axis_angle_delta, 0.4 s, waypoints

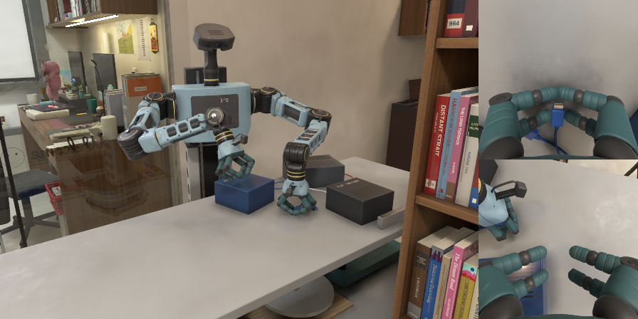R 532 -2 134, 47 24 -85, 53 -85 5, 26, tips 19 -21 109, 19 21 109, -19 21 109, -19 -21 109. L 545 181 -7, 0 0 -100, -62 -78 0, 0, tips 19 6 109, 19 -7 110, -19 -17 109, -19 16 109. Base. Camera 1623 -283 559, -92 23 -30, 25 97 -2

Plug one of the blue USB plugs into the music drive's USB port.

right position: 0.0 0.0 0.0; thumb: 0.0 0.0 0.0; index: 0.0 0.0 0.0; middle: 0.0 0.1 0.0; ring: 0.0 0.0 0.0
left position: 1.8 -1.9 0.2; rotation: -0.18 -0.09 0.98 0.3; thumb: 0.0 -0.3 -0.4; index: 0.0 0.6 -0.6; middle: 0.0 0.9 -0.5; ring: 0.0 -0.9 -0.5
base: 0.0 0.0 0.0
